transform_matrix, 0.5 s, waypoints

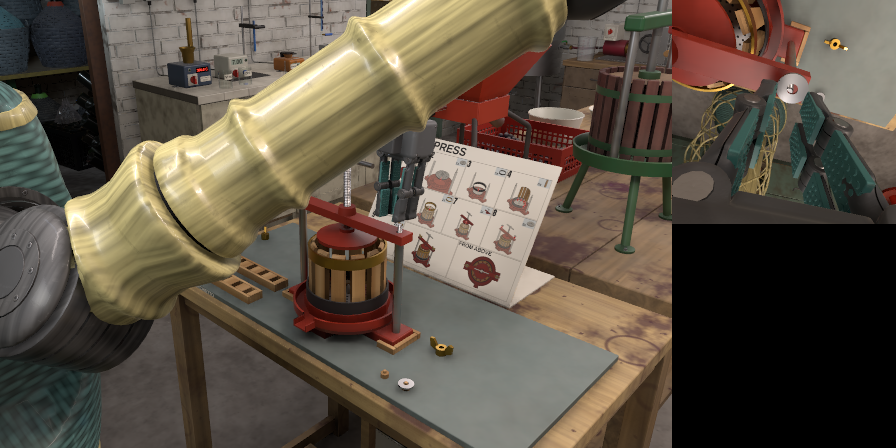R 648 -252 276, -14 3 -99, -21 -98 -1, 24. Base. Camera -211 -692 652, 77 50 -39, 55 -84 0
matrix: 0.969 -0.205 -0.137 0.648 -0.203 -0.979 0.034 -0.252 -0.141 -0.005 -0.990 0.276; gripper: 0.024
base: 0.000 0.000 0.000

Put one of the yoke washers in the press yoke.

matrix: 0.969 -0.205 -0.137 0.641 -0.203 -0.979 0.034 -0.250 -0.141 -0.005 -0.990 0.274; gripper: 0.022
base: 0.000 0.000 0.001
